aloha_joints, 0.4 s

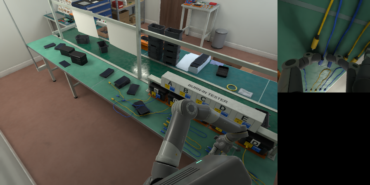R joints 67 67 -55 92 -88 -84 -42, -19 -554 755, 23 8 -97, -18 98 4, 13, tips 0 -20 157, 30 125 157, 0 17 160, -30 124 157. Torso joints 704. Base. Camera -42 220 1868, 49 -55 -68, -76 -65 -3
[1.170, 1.166, -0.962, 1.612, -1.533, -1.467, -0.734, 0.09, 0.000, -0.020, 0.157, 0.030, 0.125, 0.157, 0.000, 0.017, 0.160, -0.030, 0.124, 0.157, 0.704, 0.000, 0.000, 0.000]

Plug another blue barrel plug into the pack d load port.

[1.171, 1.167, -0.961, 1.612, -1.532, -1.467, -0.733, 0.00, 0.000, -0.014, 0.157, 0.030, 0.124, 0.158, 0.000, 0.009, 0.160, -0.030, 0.124, 0.158, 0.704, 0.000, 0.000, 0.000]
